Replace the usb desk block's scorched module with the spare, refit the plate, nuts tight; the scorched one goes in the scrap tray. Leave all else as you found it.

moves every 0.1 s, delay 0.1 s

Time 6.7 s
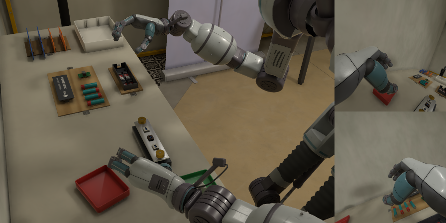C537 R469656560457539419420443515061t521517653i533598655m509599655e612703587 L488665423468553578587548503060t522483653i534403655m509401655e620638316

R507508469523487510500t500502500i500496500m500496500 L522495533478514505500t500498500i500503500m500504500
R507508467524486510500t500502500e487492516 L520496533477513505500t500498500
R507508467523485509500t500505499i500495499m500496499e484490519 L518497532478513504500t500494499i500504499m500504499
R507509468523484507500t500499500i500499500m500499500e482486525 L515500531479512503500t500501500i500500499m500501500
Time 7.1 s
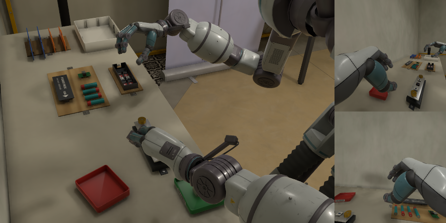C537 R472661547464560429430432478052t521522653i533594655m509594654e608700594 L497665436477575562581550470051t522478653i534407655m509406654e612628314

R507509469523483506500t500499500 L512501528480511503500t500501500i500499500
R507510469522482505500t500499500 L509504527481510502500t500501500
R506511468522481504500 L507505526482510501500
R506512468522481503500 L505508525483509500500
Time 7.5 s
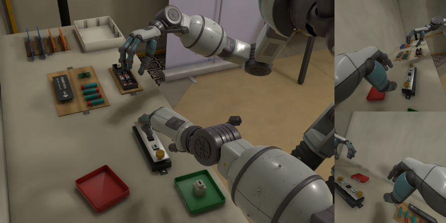C537 R476667533474579445447441439052t522522653i533594655m509594654e597692606 L502667447482589541573541445052t522478653i534406655m509406654e598627317

R506512468522480502500 L502510523483508499500
R506513468521480501500 L500512522484507498500
R505515468521480499500e445470519 L498513521485506497500
R505517469520480498500e441472510 L496516520487505496500
